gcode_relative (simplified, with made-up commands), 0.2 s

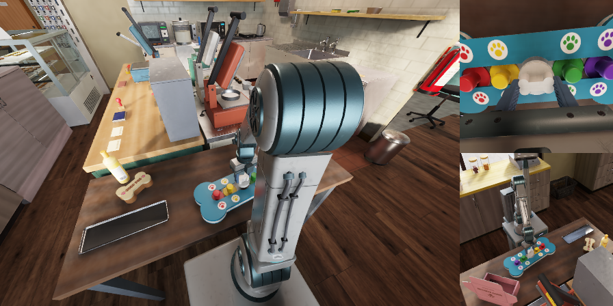R 363 -98 86, 0 0 -100, 11 -99 0, 54. Base. Camera -1 118 638, 66 -28 -69, -39 -92 0

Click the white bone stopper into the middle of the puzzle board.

G91 G1 X1.2 Y0.4 Z-11.4 A0.0 B0.0 C0.0 S43.7
